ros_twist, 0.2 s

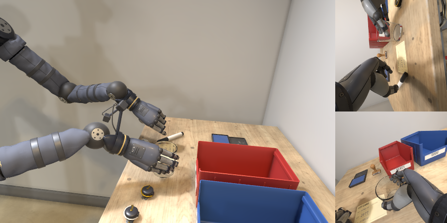R 729 50 68, 43 71 -56, 85 -52 0, 70, tips 15 5 125, 21 90 126, 4 90 126, -13 88 122, -28 86 109. L 690 221 61, 47 49 -73, -72 70 0, 24, tips 15 -20 124, 15 -74 125, 7 -44 75, -10 -40 66, -22 -39 60. Camera 785 -532 452, -8 92 -38, 99 11 5

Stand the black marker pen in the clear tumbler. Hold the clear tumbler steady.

right_twist: {linear: {x: 0.000, y: 0.000, z: 0.000}, angular: {x: 0.00, y: 0.00, z: 0.00}}
right_gripper: {position: 0.056}
right_thumb: {thumb_x: 0.000, thumb_y: 0.000, thumb_z: 0.000}
right_index: {index_x: 0.000, index_y: 0.000, index_z: 0.000}
right_middle: {middle_x: 0.000, middle_y: 0.000, middle_z: 0.000}
right_ring: {ring_x: 0.000, ring_y: 0.000, ring_z: 0.000}
right_little: {little_x: 0.000, little_y: 0.000, little_z: 0.000}
left_twist: {linear: {x: 0.029, y: 0.035, z: -0.082}, angular: {x: 0.00, y: 0.00, z: 0.00}}
left_gripper: {position: 0.024}
left_thumb: {thumb_x: 0.000, thumb_y: 0.000, thumb_z: 0.000}
left_index: {index_x: 0.000, index_y: 0.000, index_z: 0.000}
left_middle: {middle_x: 0.000, middle_y: 0.000, middle_z: 0.000}
left_ring: {ring_x: 0.000, ring_y: 0.000, ring_z: 0.000}
left_little: {little_x: 0.000, little_y: 0.000, little_z: 0.000}
